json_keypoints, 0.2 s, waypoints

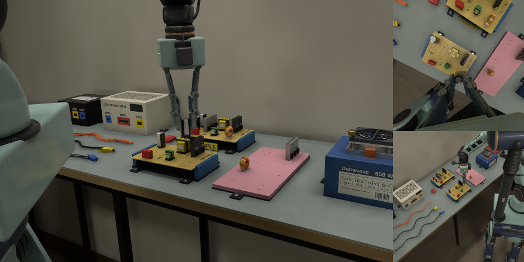R 285 404 131, 0 -1 -100, 99 13 0, 20. Base. Camera 266 -428 350, 5 96 -28, 100 -7 -5
{"arm": {"points": [285.5, 404.5, 251.1, 265.2, 400.9, 131.2, 305.0, 406.2, 131.0]}, "base": [0.0, 0.0, 0.000]}

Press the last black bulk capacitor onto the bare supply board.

{"arm": {"points": [243.4, 443.2, 251.2, 233.4, 445.1, 131.2, 252.8, 440.4, 131.1]}, "base": [-0.1, 0.0, 0.000]}
